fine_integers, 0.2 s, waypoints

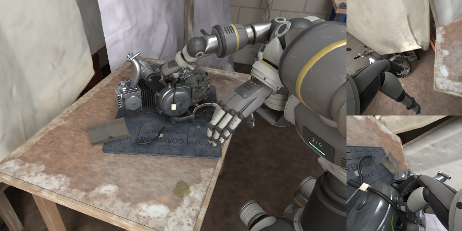R 372 -610 190, -11 -34 -94, 95 -30 0, 6, tips 11 25 104, 14 51 105, 5 38 55, -8 36 49, -18 34 44. L 470 -50 392, 0 0 -100, -100 0 0, 81, tips 13 10 103, 18 -89 104, 3 -90 105, -11 -90 102, -24 -88 86. Camera 749 296 739, -32 -74 -59, -92 40 0
37165,-60959,19024,23364,17160,-4310,628,1129,2544,10435,1397,5101,10544,548,3762,5456,-818,3563,4880,-1842,3436,4387,46980,-5049,39151,22225,-22198,-3,8060,1263,1036,10329,1773,-8906,10425,334,-8956,10525,-1054,-9010,10210,-2359,-8791,8572

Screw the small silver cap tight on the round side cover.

37091,-60955,18916,20759,19799,-3857,1213,1184,2178,10440,1395,5484,10542,557,3763,5476,-826,3582,4889,-1824,3436,4387,46961,-5058,39167,22231,-22199,1,8060,1263,1036,10330,1773,-8906,10425,334,-8956,10524,-1054,-9010,10210,-2359,-8791,8572
